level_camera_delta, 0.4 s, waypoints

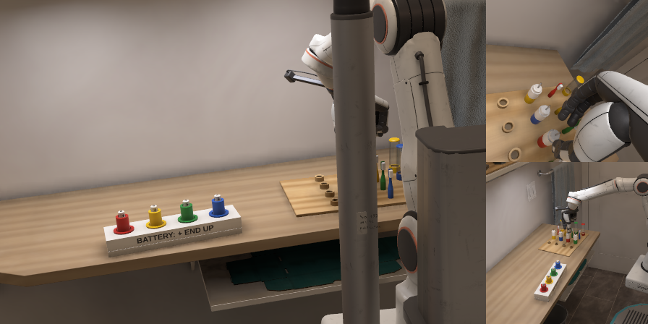R 231 524 1598, 0 100 -1, 67 1 74, 35, tips 21 38 177, 33 94 178, 9 95 178, -14 57 94, -31 56 84. Camera 639, -3 31 95, 100 8 0

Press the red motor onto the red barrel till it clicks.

R501534499500500500499t500500500i500499500r500500500l500500500
